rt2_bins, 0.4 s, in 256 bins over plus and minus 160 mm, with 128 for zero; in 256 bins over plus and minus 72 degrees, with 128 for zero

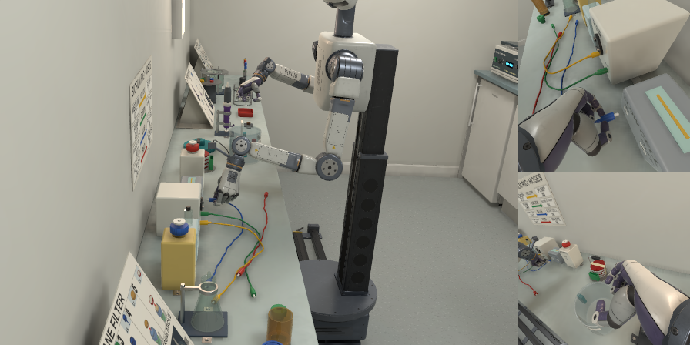R 380 -262 248, -12 70 -71, 98 17 0, 21, tips 17 22 106, 17 72 108, 6 43 74, -10 40 66, -22 39 60. L 518 330 29, 39 -22 -89, 4 -97 26, 2, tips 18 -34 106, 18 -57 108, 7 -45 61, -11 -44 55, -22 -43 50. Base. Camera 508 2150 870, -7 -93 -37, -100 6 6

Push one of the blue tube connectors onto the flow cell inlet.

0 128 128 128 128 128 128 199 128 128 128 128 128 128 128 128 128 128 128 128 128 128 128 135 128 128 129 127 129 255 128 128 128 128 128 128 128 128 128 128 128 128 128 128 128 128 128 128
